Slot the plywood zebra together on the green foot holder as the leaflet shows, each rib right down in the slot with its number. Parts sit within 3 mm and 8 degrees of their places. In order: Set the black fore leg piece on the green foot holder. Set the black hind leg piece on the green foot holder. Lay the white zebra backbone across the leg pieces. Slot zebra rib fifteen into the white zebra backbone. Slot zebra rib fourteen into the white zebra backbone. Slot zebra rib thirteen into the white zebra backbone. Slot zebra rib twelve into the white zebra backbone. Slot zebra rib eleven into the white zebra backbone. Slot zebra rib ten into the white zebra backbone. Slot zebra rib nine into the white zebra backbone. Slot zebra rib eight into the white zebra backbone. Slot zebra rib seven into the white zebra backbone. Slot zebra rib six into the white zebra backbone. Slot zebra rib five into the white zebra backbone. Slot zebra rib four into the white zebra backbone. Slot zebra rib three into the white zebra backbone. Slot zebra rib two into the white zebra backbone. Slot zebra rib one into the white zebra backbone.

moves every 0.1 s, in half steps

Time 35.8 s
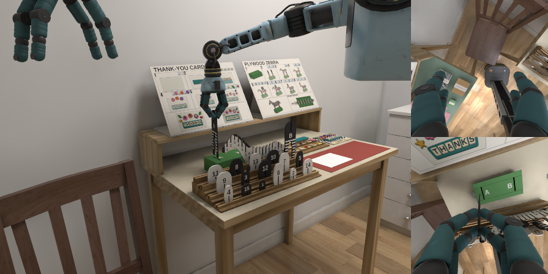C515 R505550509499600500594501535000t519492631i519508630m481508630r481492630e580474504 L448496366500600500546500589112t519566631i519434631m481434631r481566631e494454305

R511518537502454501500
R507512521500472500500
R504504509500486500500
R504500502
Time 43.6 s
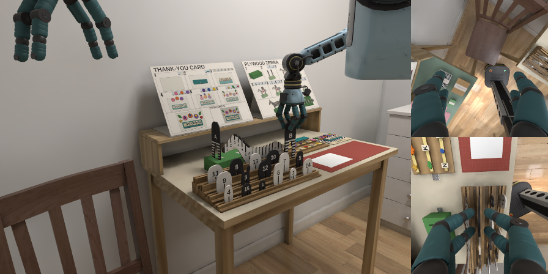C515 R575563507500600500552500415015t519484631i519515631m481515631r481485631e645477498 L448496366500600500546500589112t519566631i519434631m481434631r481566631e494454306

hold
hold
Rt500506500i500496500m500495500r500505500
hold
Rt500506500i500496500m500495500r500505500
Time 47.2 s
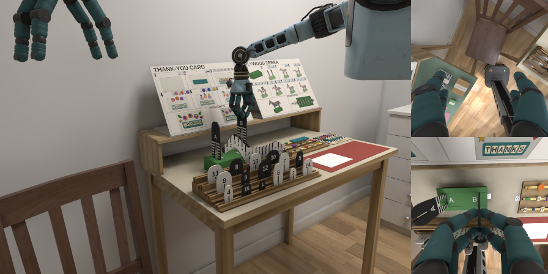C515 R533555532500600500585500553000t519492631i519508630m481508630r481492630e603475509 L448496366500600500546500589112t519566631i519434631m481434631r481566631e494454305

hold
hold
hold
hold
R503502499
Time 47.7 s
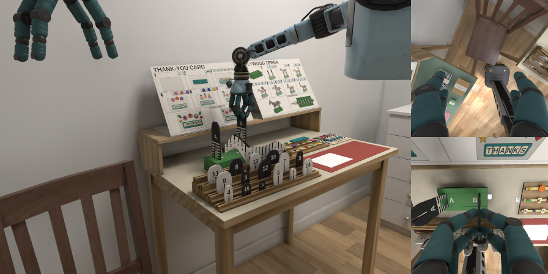C515 R533555532499600499584501554000t519492631i519508630m481508630r481492630e603476509 L448496366500600500546500589112t519566631i519434631m481434631r481566631e494454305

R503504499501502498500
R503508499
R501512498
R501514498
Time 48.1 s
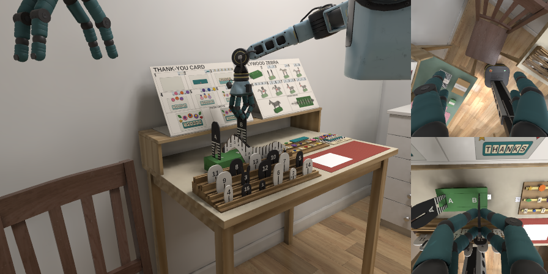C515 R533557532500600500585500553000t519492631i519508630m481508630r481492630e602476509 L448496366500600500546500589112t519566631i519434631m481434631r481566631e494454305

R501514498
R501512498
R503512499
R503514499
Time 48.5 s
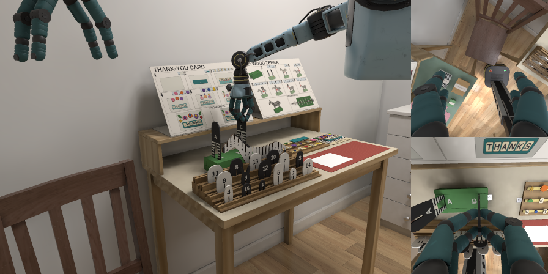C515 R533559532500600500585500553000t519492631i519508630m481508630r481492630e601477509 L448496366500600500546500589112t519566631i519434631m481434631r481566631e494454305

R503514499
R501514498
R501512498
R502514496
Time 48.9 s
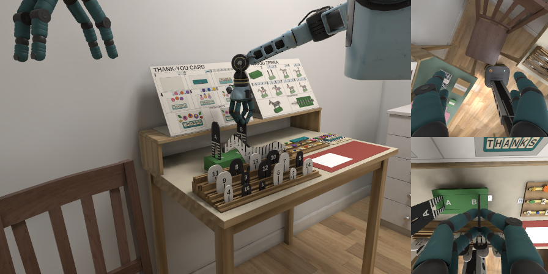C515 R533562532500600500585500553000t519492631i519508630m481508630r481492630e601478509 L448496366500600500546500589112t519566631i519434631m481434631r481566631e494454305

R502514496
R504514497
R503512499
hold
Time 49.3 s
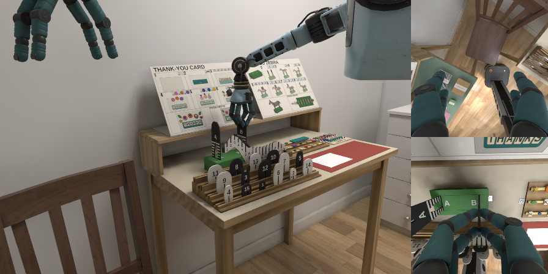C515 R533564532500600500585500553000t519492631i519508630m481508630r481492630e600479509 L448496366500600500546500589112t519566631i519434631m481434631r481566631e494454305

hold
R501500498
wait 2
Rt500500501i500497498m500498499r500502499
Rt500500501i500501500m500499500r500499500
Rt500498500i500502500m500502500r500498500
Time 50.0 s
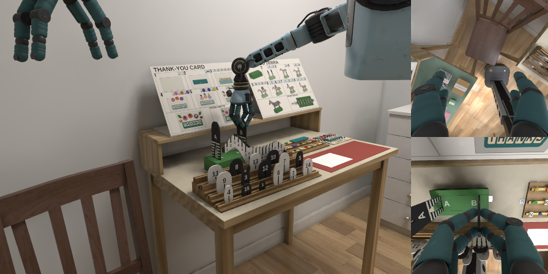C515 R533565532500600500585500553002t519490632i519508630m481509631r481491631e600479509 L448496366500600500546500589112t519566631i519434631m481434631r481566631e494454305

Rt500496499i500504500m500504500r500496500
Rt500496499i500504500m500505500r500496500
Rt500497500i500504500
Rt500498500i500504500m500503500r500497500
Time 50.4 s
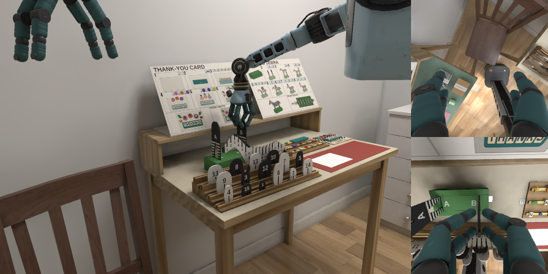C515 R533565532500600500585500553010t519486631i519513630m481513631r481487631e600479509 L448496366500600500546500589112t519566631i519434631m481434631r481566631e494454305

Rt500498500
R503496499i500502500m500502500
R503478499500498500500i500501501
R504456497500492500500
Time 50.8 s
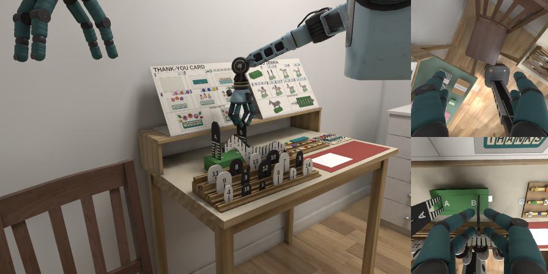C515 R533563532500600500584500554014t519485631i519515631m481515631r481485631e600479509 L448496366500600500546500589112t519566631i519434631m481434631r481566631e494454305

R505432491500470500500
R508422479500444500500
R519438458500424500500
R529466438500414500500r500499501
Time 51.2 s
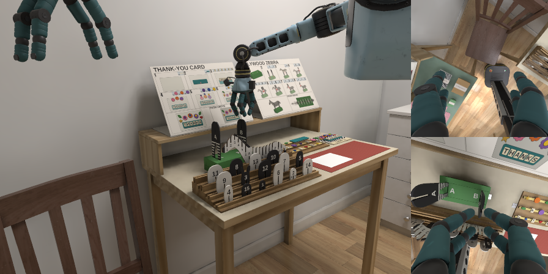C515 R535552528500600500564500577015t519485631i519515631m481516631r481485631e605475509 L448496366500600500546500589112t519566631i519434631m481434631r481566631e494454305

R535504426500412500500
R537532422500412500500
R536552424500412500500e525506499
R533562429498412499500e514510498
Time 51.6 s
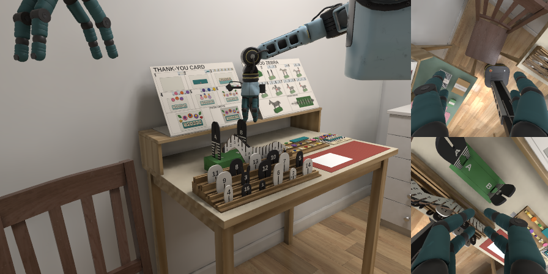C515 R540557516500600501519499598015t519485631i519515631m481516631r481484631e612476509 L448496366500600500546500589112t519566631i519434631m481434631r481566631e494454306

R532568433497412501500e507510499
R530570437498414499500e500510500
R528566445499420502500
R524560452500428500500
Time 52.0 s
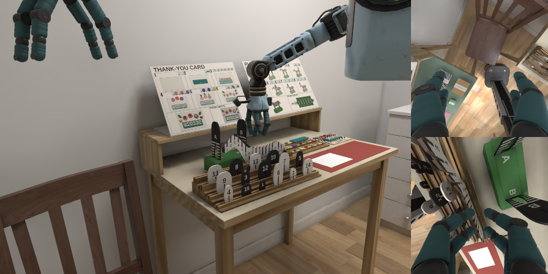C515 R545569506500600500471500596015t519485631i519515631m481516631r481484631e613477509 L448496366500600500546500589112t519566631i519434631m481434631r481566631e494454306

R518550464500442500500
R513540475500456500500
R507524486500474500500
hold
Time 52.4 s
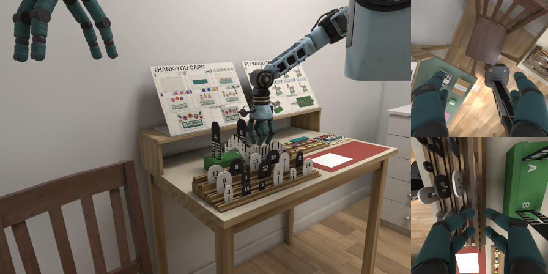C515 R547575502500600500449499586015t519485631i519515631m481516631r481484631e612479509 L448496366500600500546500589112t519566631i519434631m481434631r481566631e494454306

R504502497
hold
hold
hold
R501512498498500499500
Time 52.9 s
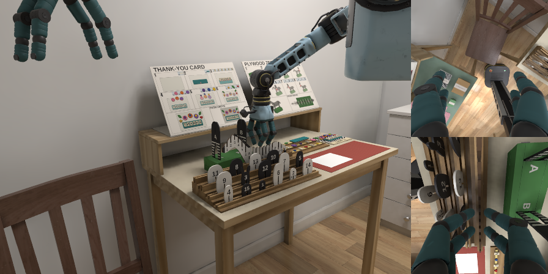C515 R547575502500600500448500585015t519485631i519515631m481516631r481484631e612479509 L448496366500600500546500589112t519566631i519434631m481434631r481566631e494454306

R498526499
R498534499
R500530500
R501520498
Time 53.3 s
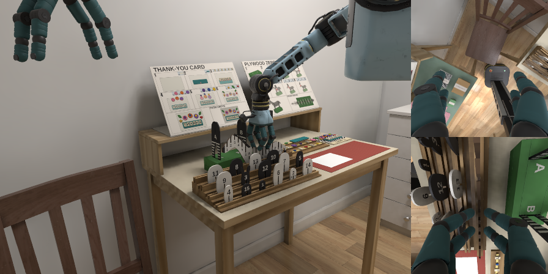C515 R546580502500600499448501585015t519485631i519515631m481516631r481484631e609481509 L448496366500600500546500589112t519566631i519434631m481434631r481566631e494454306

hold
hold
hold
Rt500505501i500497501m500497501r500503501
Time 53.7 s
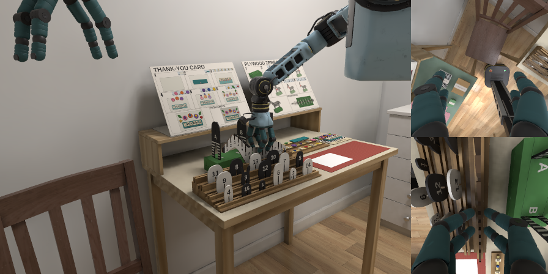C515 R546581502500600500448500585014t519485631i519515631m481516631r481484632e608481509 L448496366500600500546500589112t519566631i519434631m481434631r481566631e494454306

Ri500494499m500496500r500506499
Rt500506500m500495499r500507498
Ri500493498m500494499r500507498
Ri500494498m500495499r500506498
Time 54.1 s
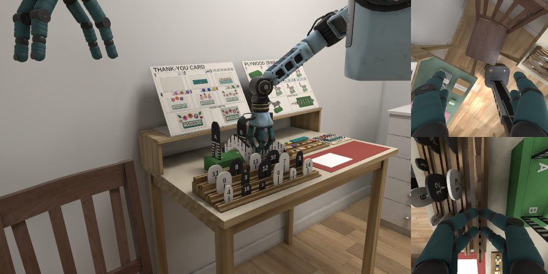C515 R546581502500600500448500585002t519491631i519509630m481510630r481491630e608481509 L448496366500600500546500589112t519566631i519434631m481434631r481566631e494454306

Ri500494498m500495499r500505499
Rt500502500i500493498m500494499r500506498
Rt500503499i500493497m500494498r500507497
Rt500504499i500493497m500493497
Rt500505498i500493497m500493497
Rt500506498
Rm500493497r500507497
hold
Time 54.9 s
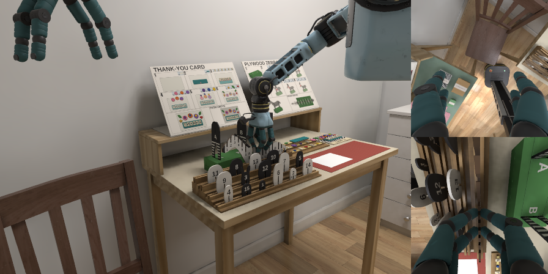C515 R546581502500600500448500585000t519492631i519508630m481508630r481492630e608481509 L448496366500600500546500589112t519566631i519434631m481434631r481566631e494454306

hold
R503480499
R503460499
R503430499
R496410503
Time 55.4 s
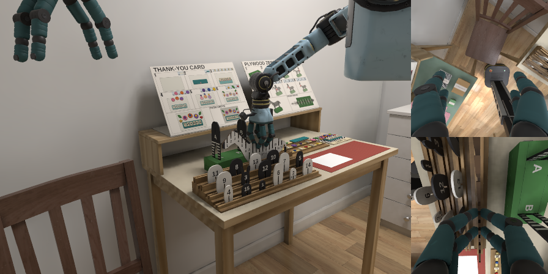C515 R546576502500600500448500585000t519492631i519508630m481508630r481492630e611480509 L448496366500600500546500589112t519566631i519434631m481434631r481566631e494454306

R470398519
R442396540498498499500
R417398557
R408402563498496499500
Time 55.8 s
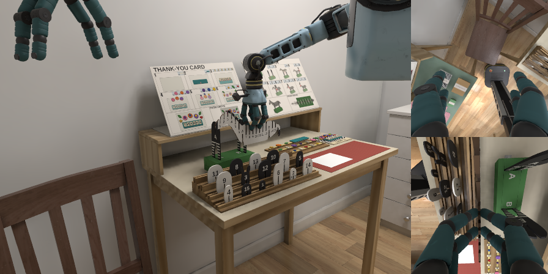C515 R539560507500600499447501585000t519492631i519508630m481508630r481492630e610476509 L448496366500600500546500589112t519566631i519434631m481434631r481566631e494454306

R411410560e430474501
R419418553e428474495
R433432544501498503500e436478494
R443444536
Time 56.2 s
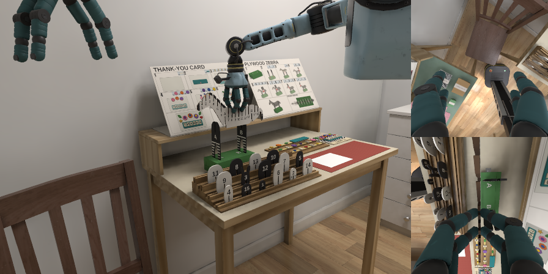C515 R525546517500600498446502584000t519492631i519508630m481508630r481492630e599472509 L448496366500600500546500589112t519566631i519434631m481434631r481566631e494454305

R456460529
R466474523500498500500
R479486514
hold
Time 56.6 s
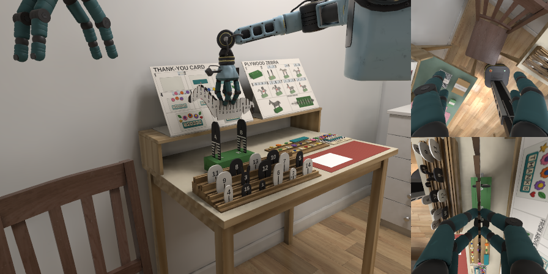C515 R518541521500600498445502584000t519492631i519508630m481508630r481492630e593471508 L448496366500600500546500589112t519566631i519434631m481434631r481566631e494454305

hold
hold
hold
hold
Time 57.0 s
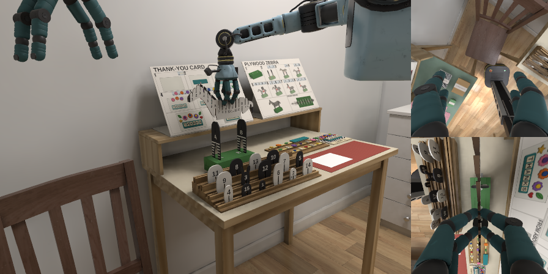C515 R518540522500600498445502584000t519492631i519508630m481508630r481492630e592471508 L448496366500600500546500589112t519566631i519434631m481434631r481566631e494454305

R503500499
R504500500
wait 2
R503498499
hold
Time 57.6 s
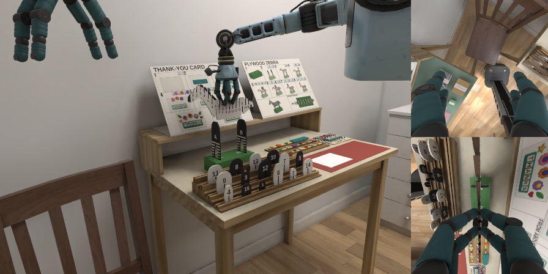C515 R518541522500600498445502584000t519492631i519508630m481508630r481492630e593471508 L448496366500600500546500589112t519566631i519434631m481434631r481566631e494454305

hold
R501500498
R500502500498500499500
R500506500
R500510500
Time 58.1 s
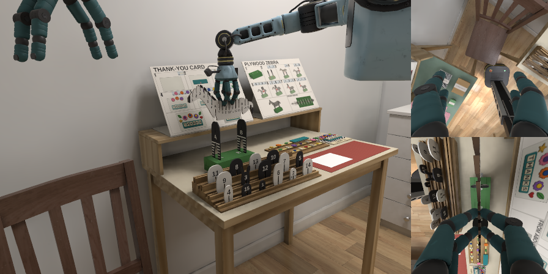C515 R518541522500600498445502584000t519492631i519508630m481508630r481492630e592471508 L448496366500600500546500589112t519566631i519434631m481434631r481566631e494454305

R501512498
R501514498
R502514496
R503514499
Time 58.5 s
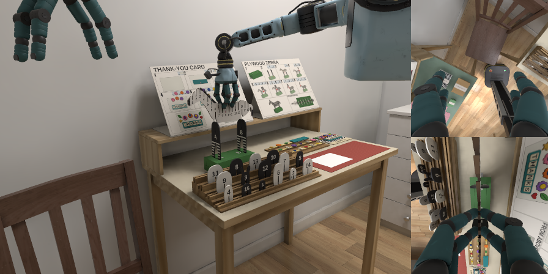C515 R518544522501600497445503584000t519492631i519508630m481508630r481492630e591472508 L448496366500600500546500589112t519566631i519434631m481434631r481566631e494454305

R503514499
R503514499
R503514499
R503512499
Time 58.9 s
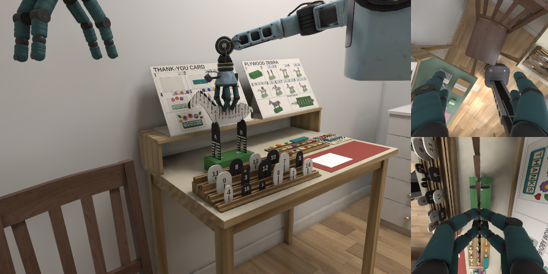C515 R518547522501600497445503584000t519492631i519508630m481508630r481492630e591473508 L448496366500600500546500589112t519566631i519434631m481434631r481566631e494454305

R501512498
R501512498
R501514498
R504514497
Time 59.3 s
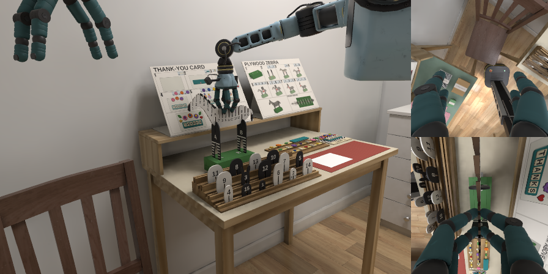C515 R518549522501600497445503584000t519492631i519508630m481508630r481492630e590474507 L448496366500600500546500589112t519566631i519434631m481434631r481566631e494454305

R504514497
R504514497
R503512499
R503512499
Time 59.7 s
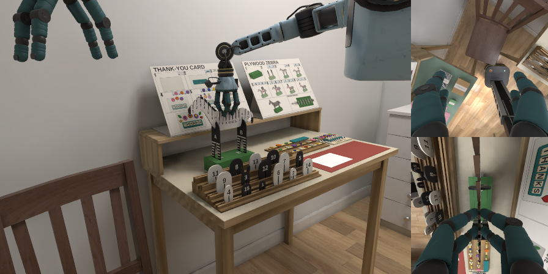C515 R518551522501600497445503584000t519492631i519508630m481508630r481492630e590475507 L448496366500600500546500589112t519566631i519434631m481434631r481566631e494454305

R503512499
R503514499
R503514499
R501514498
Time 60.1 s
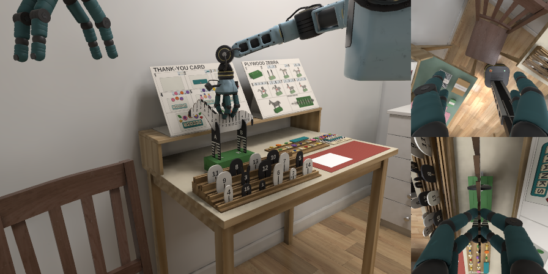C515 R518554522501600497445503584000t519492631i519508630m481508630r481492630e590476507 L448496366500600500546500589112t519566631i519434631m481434631r481566631e494454305

R501514498
R501514498
R503514499
R503514499
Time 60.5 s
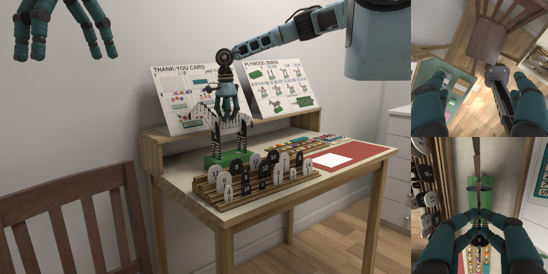C515 R518556522501600497445503584000t519492631i519508630m481508630r481492630e589477507 L448496366500600500546500589112t519566631i519434631m481434631r481566631e494454305

R504514497
R504512497
R503512499
R501512498
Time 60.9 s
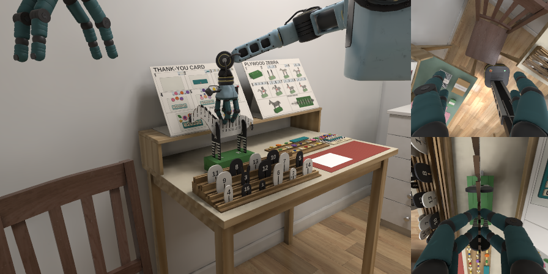C515 R518559522501600497445503584000t519492631i519508630m481508630r481492630e589478507 L448496366500600500546500589112t519566631i519434631m481434631r481566631e494454305

R501514498
R503514499
R503514499
R503514499
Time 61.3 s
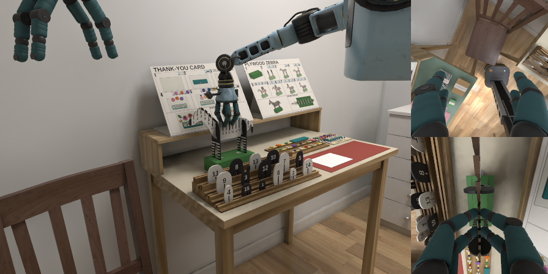C515 R518562522501600497445503584000t519492631i519508630m481508630r481492630e588479507 L448496366500600500546500589112t519566631i519434631m481434631r481566631e494454305

R501512498
R501512498
R501510498
hold
